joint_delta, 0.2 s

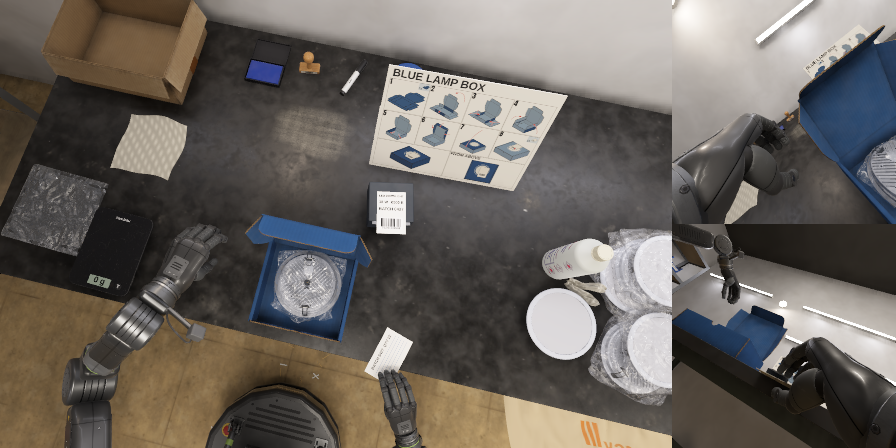R joints -13 42 -4 105 9 35 29, 448 -264 2, 82 48 -31, 27 16 95, 22, tips 15 28 124, 21 65 125, 4 66 126, -13 66 121, -27 68 109. L joints 73 31 -32 99 38 -80 29, 645 173 248, 40 -13 -91, -90 15 -42, 40, tips 15 -19 124, 21 -74 126, 4 -74 126, -13 -75 121, -28 -77 109. Torso joints 204. Base. Camera 564 -107 1113, 22 5 -97, 23 -97 0

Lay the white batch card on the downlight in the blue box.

R500500500500500500500492t500506500i500496500m500494500r500496500l499495500 L500500500500500500500501t500500500i500500500m500500500l500501500
